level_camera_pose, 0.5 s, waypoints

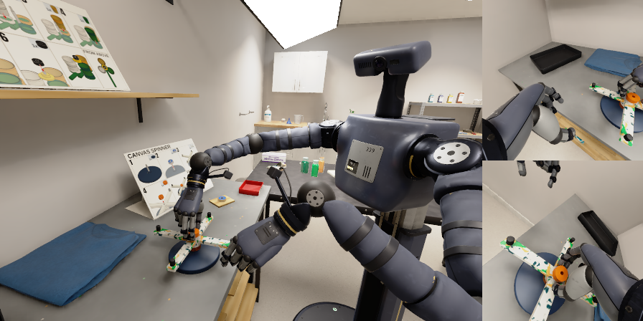R -139 420 623, 0 100 1, -22 1 -98, 39, tips 15 20 124, 23 74 125, 6 74 125, -10 40 65, -22 40 57. L 3 356 434, -30 86 40, 80 0 60, 39, tips 15 -10 124, 15 -83 126, 6 -44 74, -10 -40 66, -22 -39 60. Camera 512, 1 28 96, 100 -2 0
R465605406500600501478501402039t500500500i500500500m500500500r500500500l500500500 L501589359470586540580500560039t500500500i500500500m500500500r500500500l500500500

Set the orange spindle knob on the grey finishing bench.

R466605405500600500416501445039t501500500m500499500r500500501l500500501 L501589358470586540580500560038m500500499l500500499
